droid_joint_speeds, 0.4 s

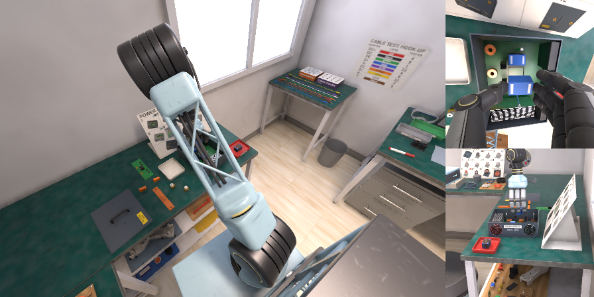R joints -14 38 -29 107 16 33 57, 717 -125 129, 9 -16 -98, 20 -97 17, 45, tips 0 -34 176, 30 41 178, 0 34 181, -30 41 178. Torso joints 480. Camera 7 159 862, 57 -38 -73, -55 -83 0

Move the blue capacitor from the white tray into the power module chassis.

[0.04, 0.06, 0.04, 0.01, 0.04, -0.09, -0.03, 0.80, 0.000, 0.000, 0.000, 0.000, 0.000, 0.000, 0.000, 0.000, 0.000, 0.000, 0.000, 0.000, 0.000]
